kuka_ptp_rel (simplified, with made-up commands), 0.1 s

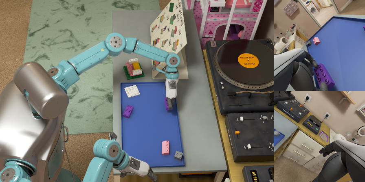R joints 118 37 -73 112 -106 99 -109, 533 -131 249, 0 0 -100, 100 0 0, 96, tips 15 -12 123, 21 106 124, 4 106 125. L joints -58 129 47 58 155 -67 -90, 594 386 48, 0 0 -100, -26 97 0, 30, tips 16 -17 108, 16 -78 108, 6 -44 69. Torso joints 179. Base. Camera 614 -725 1500, -10 62 -78, 98 18 2

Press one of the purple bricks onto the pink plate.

L: PTP_REL {A1 2.55, A2 -3.37, A3 -1.07, A4 3.28, A5 -1.71, A6 0.24, A7 0.80}
L: GRIP(14.8)
